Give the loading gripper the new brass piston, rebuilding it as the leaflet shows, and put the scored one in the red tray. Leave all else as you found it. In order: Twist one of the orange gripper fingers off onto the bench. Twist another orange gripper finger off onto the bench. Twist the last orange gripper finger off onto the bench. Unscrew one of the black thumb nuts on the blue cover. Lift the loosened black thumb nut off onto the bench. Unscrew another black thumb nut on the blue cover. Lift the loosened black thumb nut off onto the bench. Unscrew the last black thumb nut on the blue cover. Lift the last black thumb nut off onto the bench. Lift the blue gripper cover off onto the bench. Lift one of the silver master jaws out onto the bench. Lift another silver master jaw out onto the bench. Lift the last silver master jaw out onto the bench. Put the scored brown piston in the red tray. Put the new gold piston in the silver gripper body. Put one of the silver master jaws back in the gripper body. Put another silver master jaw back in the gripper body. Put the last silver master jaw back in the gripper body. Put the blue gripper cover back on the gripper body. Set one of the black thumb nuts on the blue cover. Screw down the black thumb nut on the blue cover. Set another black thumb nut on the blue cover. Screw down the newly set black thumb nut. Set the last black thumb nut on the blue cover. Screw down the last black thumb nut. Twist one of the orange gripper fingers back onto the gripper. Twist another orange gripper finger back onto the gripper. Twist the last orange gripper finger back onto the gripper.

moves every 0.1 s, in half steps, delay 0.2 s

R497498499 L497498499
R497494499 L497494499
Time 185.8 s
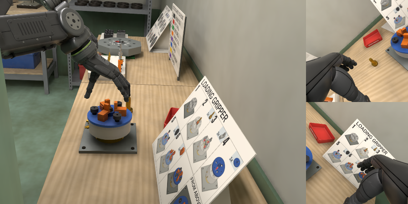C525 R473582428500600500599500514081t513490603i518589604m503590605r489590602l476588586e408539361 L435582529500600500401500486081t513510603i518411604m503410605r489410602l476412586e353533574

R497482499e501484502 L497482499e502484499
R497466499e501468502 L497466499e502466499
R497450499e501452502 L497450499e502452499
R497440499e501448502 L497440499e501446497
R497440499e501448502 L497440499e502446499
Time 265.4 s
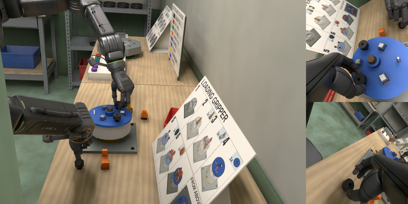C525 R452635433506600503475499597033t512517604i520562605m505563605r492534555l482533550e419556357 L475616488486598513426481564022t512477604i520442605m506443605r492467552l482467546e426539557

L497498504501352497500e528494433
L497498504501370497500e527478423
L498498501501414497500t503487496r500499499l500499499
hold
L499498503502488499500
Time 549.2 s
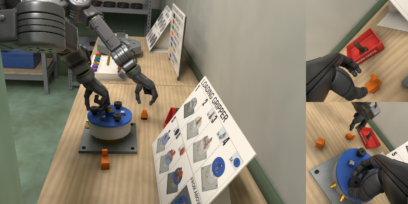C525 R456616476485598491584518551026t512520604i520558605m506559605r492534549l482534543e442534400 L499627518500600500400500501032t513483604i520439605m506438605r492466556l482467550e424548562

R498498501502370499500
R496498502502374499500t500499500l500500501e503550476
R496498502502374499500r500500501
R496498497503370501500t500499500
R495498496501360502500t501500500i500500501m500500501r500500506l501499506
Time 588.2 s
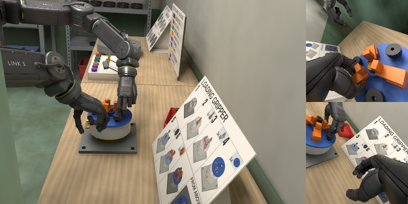C525 R463603421500600501591500541033t513517605i520562605m506562605r492534555l482533550e405537349 L479618477499600500493500600019t512477604i520445605m502445604r492464547l482465543e430555551

hold
L499516503
L498508501t506462480i498520492m504518492
L498500501t505466484i498518494m504516494
L498494501t504469486i498516494m502514494e500490500
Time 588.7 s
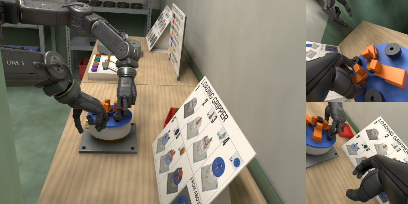C525 R463603421500600501591500541033t513517605i520562605m506562605r492534555l482533550e405537349 L479619477499600499493501600019t512477604i519445605m501445604r492464547l482465543e430556551

L496490500t502472489i497514496m499513495e500488500
L494488501t501476491i498513496m499512495
L496488500t501478493i499511497m500511496
Lt501480494i499510497m500510496
Lt501482494i499509497m500509496
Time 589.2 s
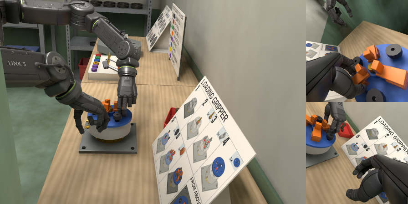C525 R463603421500600501591500541033t513517605i520562605m506562605r492534555l482533550e405537349 L479618477499600500492500600020t513478604i520444605m505445605r492464547l482465543e430554551

Lt501483495i499508498m500508497
Lt501484495
Lt501487496i499507498m500506497
L496494500t500495499i500502499m500502499
L496498500t500501500i500499500m500499500
Lt500501500
L496498502t500501500i500498500m500498500
L496492502t500502500i500497500m500497500
L496482502t500504500i500494500m500495500r500501501l500500501
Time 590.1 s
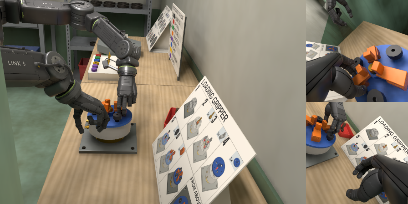C525 R463603421500600501591500541033t513517605i520562605m506562605r492534555l482533550e405537349 L479617477499600500492500600025t513480605i520443606m505443606r492464547l482465543e430554551

L496458502i500493500r500501504l500500502
L495436507t500501500i500497500m500498500r500501503l500501503
L482432539500494500500t500505500i500494500m500494500r500501506l501502505e481458537
L467444574500488500500t500510500i500490500m500489500l500501503e462460570
L454460606500482500500t500513500i500488500m500487500l500500502e439462595
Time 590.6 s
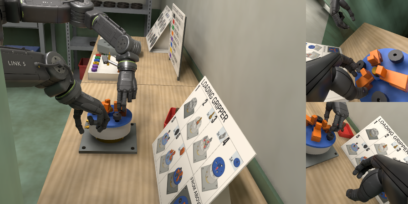C525 R463603421500600501591500541033t513517605i520562605m506562605r492534555l482533550e405537349 L479610477499600500492500600033t513484605i520437605m505438606r492465550l481466545e428549554

L446470621500480500500r500500502l500500501
L443476627501478502500l501501502
L443476627501478502500
L444478626501478502500
L444478626501478502500e394496578
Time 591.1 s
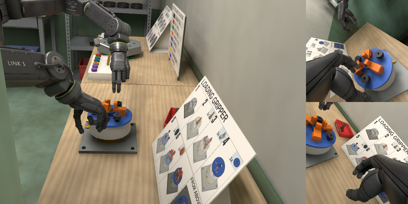C525 R463603421500600501591500541033t513517605i520562605m506562605r492534555l482533550e405537349 L469602500500600500479500598059t513497605i520425605m505425606r492466555l482467549e412543576

L444478626501478502500e391496568
L445478624501480502500
L452482607500482500500
L462486583502486499500
L477492551
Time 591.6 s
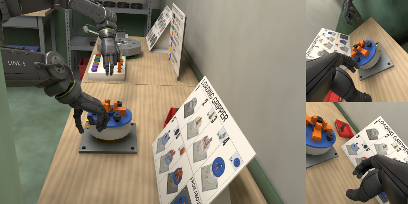C525 R463603421500600501591500541033t513517605i520562605m506562605r492534555l482533550e405537349 L458597527500600500463500593060t513497605i520425605m505425606r492466555l482467550e388543591

L488496524501496502500
hold
L498500501501500502500
hold
hold
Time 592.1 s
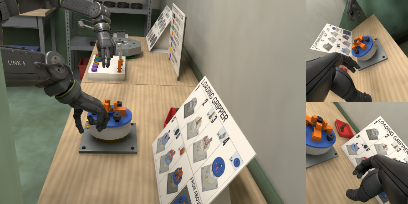C525 R463603421500600500591500541033t513517605i520562605m506562605r492534555l482533550e405537349 L454595536500600500459500591060t513497605i520425605m505425606r492466555l482467550e382545593

hold
hold
hold
hold
hold
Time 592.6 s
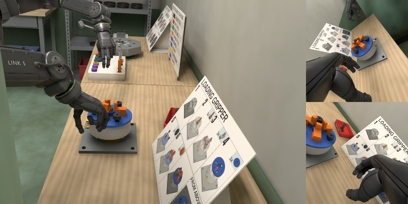C525 R463603421500600500591500541033t513517605i520562605m506562605r492534555l482533550e405537349 L454596536500600500459500591060t513497605i520425605m505425606r492466555l482467550e382544593

hold
hold
hold
hold
hold
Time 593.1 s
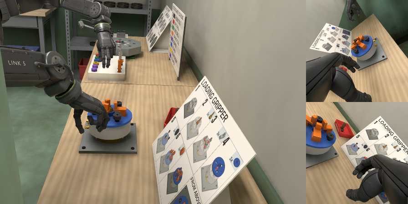C525 R463603421500600500591500541033t513517605i520562605m506562605r492534555l482533550e405537349 L454596536500600500459500591060t513497605i520425605m505425606r492466555l482467550e382544593

done
